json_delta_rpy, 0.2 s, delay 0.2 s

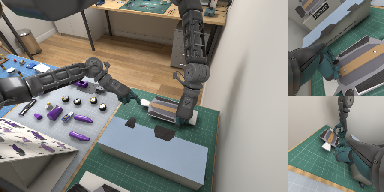R 200 -56 901, 19 -1 -98, 98 -7 19, 0, tips 33 78 95, 29 110 121, 6 40 64, -10 38 58. L 457 -40 880, 1 13 -99, 1 99 14, 12, tips 18 -28 106, 17 -66 108, 7 -44 74, -10 -40 66. Base. Camera 468 -461 1470, -27 62 -74, 92 38 -2

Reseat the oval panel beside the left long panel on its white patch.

{"left": {"position": {"x": -0.3, "y": 2.6, "z": 0.0}}}
